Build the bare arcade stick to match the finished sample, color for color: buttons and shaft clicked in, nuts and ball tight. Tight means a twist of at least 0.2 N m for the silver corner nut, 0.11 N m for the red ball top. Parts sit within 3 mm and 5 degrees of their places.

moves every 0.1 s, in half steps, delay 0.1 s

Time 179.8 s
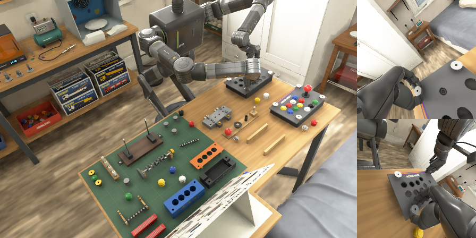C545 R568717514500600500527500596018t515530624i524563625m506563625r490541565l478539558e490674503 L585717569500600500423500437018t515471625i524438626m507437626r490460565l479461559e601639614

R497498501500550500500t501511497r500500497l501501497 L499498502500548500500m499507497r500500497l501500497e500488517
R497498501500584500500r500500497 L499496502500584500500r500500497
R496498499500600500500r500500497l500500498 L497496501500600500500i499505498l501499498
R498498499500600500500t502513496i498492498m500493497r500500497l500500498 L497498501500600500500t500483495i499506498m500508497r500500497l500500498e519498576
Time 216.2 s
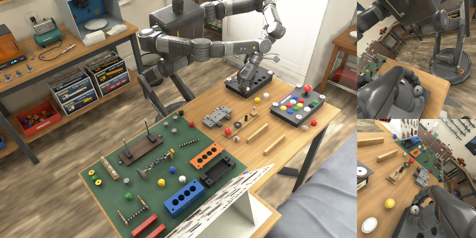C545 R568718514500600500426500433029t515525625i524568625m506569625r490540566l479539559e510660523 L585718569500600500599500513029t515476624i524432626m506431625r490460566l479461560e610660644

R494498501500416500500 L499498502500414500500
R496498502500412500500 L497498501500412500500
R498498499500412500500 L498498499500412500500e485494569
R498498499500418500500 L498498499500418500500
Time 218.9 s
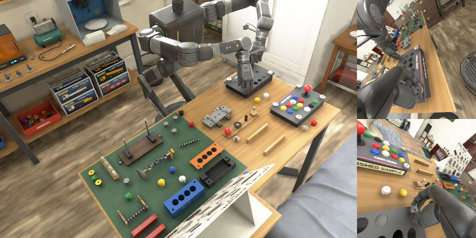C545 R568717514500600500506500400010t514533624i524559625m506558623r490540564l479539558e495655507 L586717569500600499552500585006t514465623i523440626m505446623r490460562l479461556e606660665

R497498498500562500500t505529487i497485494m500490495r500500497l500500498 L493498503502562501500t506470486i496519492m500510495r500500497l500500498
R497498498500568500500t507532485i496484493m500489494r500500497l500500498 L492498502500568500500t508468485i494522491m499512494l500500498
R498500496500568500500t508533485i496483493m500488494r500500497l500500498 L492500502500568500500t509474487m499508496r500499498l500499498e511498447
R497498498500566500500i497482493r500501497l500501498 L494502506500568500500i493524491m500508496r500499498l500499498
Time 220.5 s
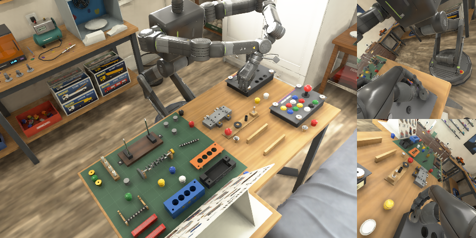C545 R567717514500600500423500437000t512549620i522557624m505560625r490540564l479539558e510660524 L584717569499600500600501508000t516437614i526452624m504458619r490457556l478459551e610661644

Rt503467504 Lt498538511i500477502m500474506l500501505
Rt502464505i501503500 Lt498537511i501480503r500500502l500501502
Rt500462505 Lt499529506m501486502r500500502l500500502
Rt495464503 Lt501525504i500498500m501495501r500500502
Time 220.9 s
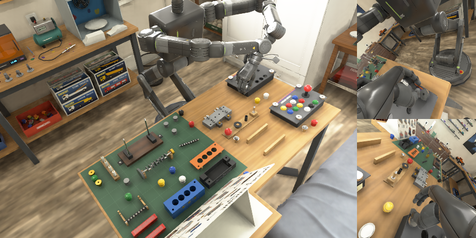C545 R567717512500600499422500437020t521536620i523571625m506572625r490541566l479539560e510660523 L584717569499600500600501508012t514459621i524430626m505433625r490459562l478460556e610661643

Rt492473500 Lt504522503i499500500r500500502l501500502
Rt495499500 Lt505523503r500500502
R496496499t498516501 Lt505511501
Rt499520501 Lt501498500r500501501l500501501
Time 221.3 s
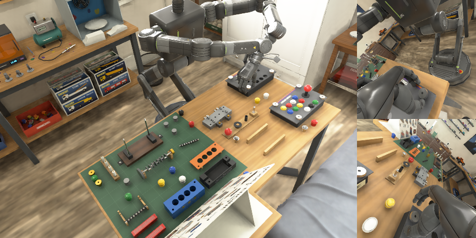C545 R568718515500600500423500436056t516501624i524572625m506572625r490540566l479539560e510660524 L585717570499600500600501508041t515484625i524428626m506428626r490459565l478460558e610661644

Lt499492500r500501501
Lt498491500
Rt499506499
Rt499506499
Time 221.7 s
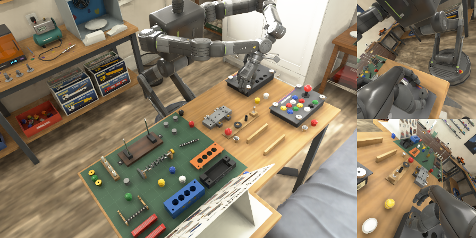C545 R568717514501600500423500436041t516516625i524572625m506572625r490540566l479539560e510660524 L585717570499600500600501508039t515482625i524428626m506428626r490460566l478461559e610661644

R494496501 L497496501t501498500
R493486500500496500500 L497486501500496500500
R496478499500490500500t498505500 L497476501500490500500
R496478499500478500500t497507499 L494478501500478500500t501498499
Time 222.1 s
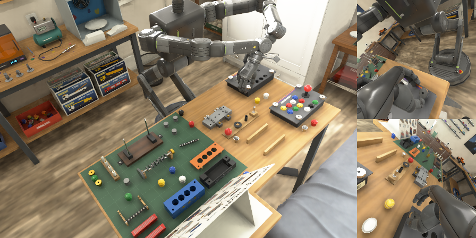C545 R568717514500600500423500436040t517517625i524572625m506572625r490540566l479539560e510660523 L585717569499600500600501509037t514480625i524428626m506428626r490460566l478461559e610660644

R493488500500468500500 L494486501500468500500
R496494499500462500500t498505499 L497492501500462500500
R497494501500462500500t500501500 L498494499498462499500e495492535
R497494501500462500500t501498500e483496479 L500494500498462499500
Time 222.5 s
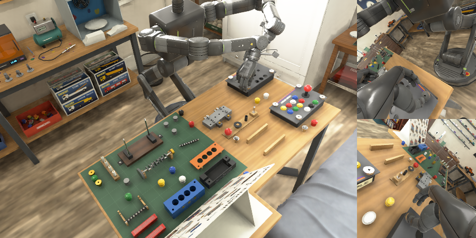C545 R568714514500600500437500422033t514524624i524572625m506572625r490540566l479539560e507657520 L585714570499600500596501528035t515478624i524428626m506428626r490460566l478461559e610660649

R497494501500460500500 L499494502500462500500
R497494501500460500500 L497494501500460500500
R497492501500462500500 L497494501500460500500
R497492501500462500500 L498492499500462500500
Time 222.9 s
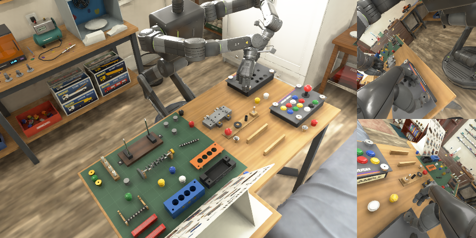C545 R568713514500600500461500408035t515522624i524572625m506572625r490540566l479539560e503655515 L585713569500600500585501553035t515478624i524428626m506428626r490460566l478461559e609659656

R497492501500462500500 L498492499500462500500
R497494501501462498500 L497492501500462500500
R497492501501462498500e475502476 L497492501500462500500
R496492499500462500500e473508475 L497492501498462499500
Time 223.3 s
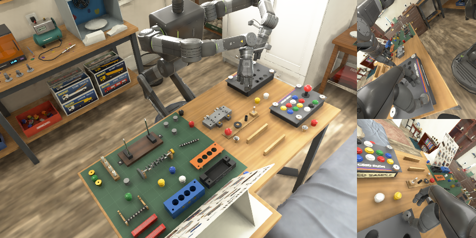C545 R568712514500600500487500401035t515522624i524572625m506572625r490540566l479539560e498653511 L585712569499600500567500574035t515478624i524428626m506428626r490460566l478461559e607659662

R496494499500462500500 L497492501498462499500
R497494501500460500500 L497492501500460500500
R499492502501460498500 L497492501500462500500
R497492501501462498500 L497492501500462500500
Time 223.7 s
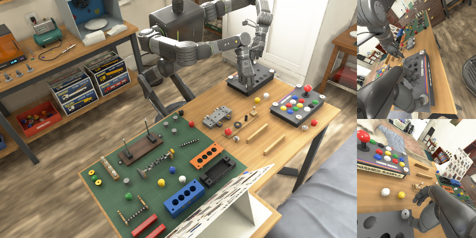C545 R567711514499600500515500401035t515522624i524572625m506572625r490540566l479539560e492653506 L585711569500600499544501590035t515478624i524428626m506428626r490460566l478461559e606659667

R497492501500462500500 L497492501500462500500
R497492501500462500500 L498492499500460500500
R497494501500462500500 L497494498500462500500e501490503
R496494499501462498500 L496494499500462500500
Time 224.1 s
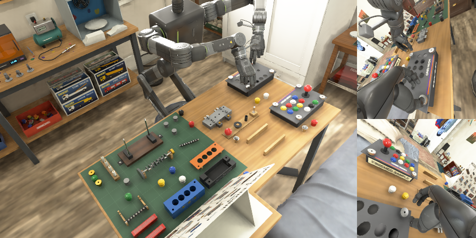C545 R568710514499600500541500409035t515522624i524572625m506572625r490540566l479539560e486653502 L585710569500600499518501598035t515478624i524428626m506428626r490460566l478461559e605659670

R497494501501462498500e472498484 L496492499500462500500
R498494499500462500500 L497494501501460498500
R498494499500462500500 L497494501501460498500
R497494501501462498500 L497494501500462500500
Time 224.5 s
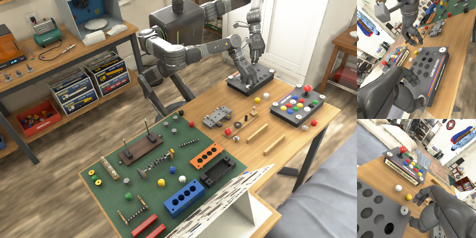C545 R568709514499600500564501423035t515522624i524572625m506572625r490540566l479539560e480653498 L585709569500600499491501600035t515478624i524428626m506428626r490460566l478461559e605657669

R496494499501462498500 L497494501500462500500
R496494499500462500500 L497494501500462500500
R497494501500460500500e478504490 L497494501500460500500e508482474
R497496501501462498500 L497494501500460500500
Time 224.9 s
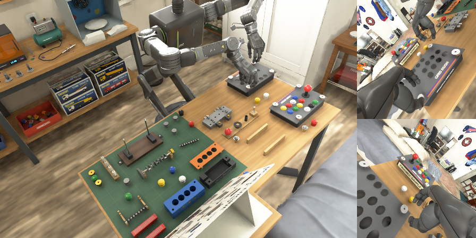C545 R567708514499600500583501444035t515522624i524572625m506572625r490540566l479539560e475654495 L585708569500600499465501593035t515478624i524428626m506428626r490460566l478461559e606656666

R497496501501462498500 L497494501500462500500
R498496499500462500500 L497496501500462500500
R498494499500460500500 L497496501502462501500
R497496501501462498500e483506493 L497496501503462499500
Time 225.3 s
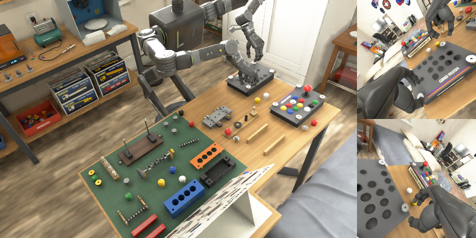C545 R568708514499600500595501468035t515522624i524572625m506572625r490540566l479539560e470656493 L585708569500600499440501580035t515478624i524428626m506428626r490460566l478461559e607653660

R497496501501462498500 L497496501501462498500
R497496501500462500500 L497496498501460498500
R497496501500462500500 L496496499500462500500e501476452
R497496501500460500500 L497496501500462500500
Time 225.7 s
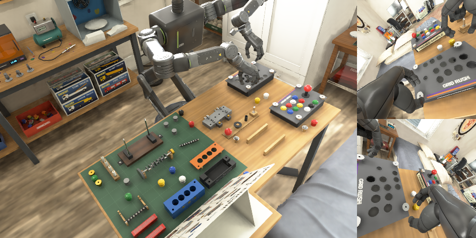C545 R568707514499600500600501495035t515522624i524572625m506572625r490540566l479539560e468658492 L585707569500600500421501561035t515478624i524428626m506428626r490460566l478461559e608650651

R497496501501460498500 L497496501500462500500
R497496501501462498500 L497498501500462500500
R497498501500466500500 L498498499501464498500
R497498501500478500500 L497498501501478498500
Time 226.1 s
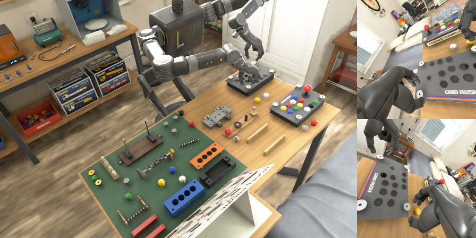C545 R568707514500600500597500523035t515522624i524572625m506572625r490540566l479539560e468662492 L585707569500600499407500537035t515478624i524428626m506428626r490460566l478461559e608646642

L497496501
R497496501498498499500
L499496502500500500500
Rm500499500 Li500501500m500501500
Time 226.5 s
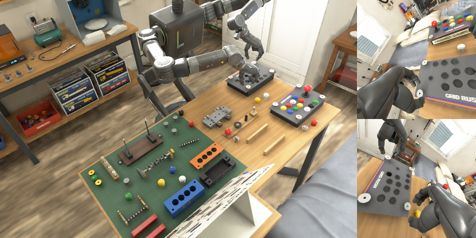C545 R567707514500600500595500532035t515522624i524572625m506572625r490540566l479539560e469663492 L585707569501600500404501528035t515478624i524428626m506428626r490460566l478461559e608645638

R501500506t500502500 L504498505
R507498514t500507499i499497500m500496499r500500499l500500498 L511498512502500501500
R510498521t500501500i500499500m500499500r501500500l500500499e516490506 L515498517
R510496521t500505499i500497499m500497499r500500499l500500499 L515498517
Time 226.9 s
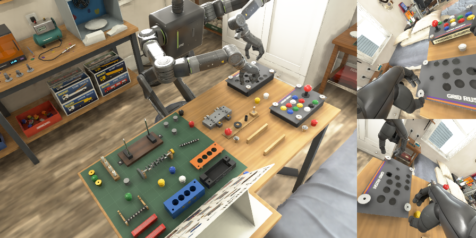C545 R568707515500600500595500532032t515524624i524571625m506570625r490540566l479539559e470663492 L586707570500600500404500528034t515478624i524429626m506428626r490460566l478461559e608646640

R505496513t500497501i500501500m500501500r500500501l500500501 L508498513499500502500
hold
Rm500502501 L497498501500500500500
hold
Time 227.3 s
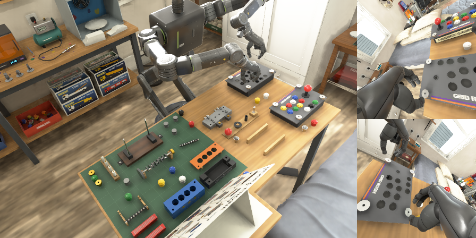C545 R570707518500600500595500532031t515524624i524570625m506570625r490540566l478539559e472661493 L589707573499600500404499528034t515478624i524429626m506429626r490460566l478461559e608647645

R497498501
R499502502 L497500501
R499514502 L497512501
R498526499500502500500 L497526501
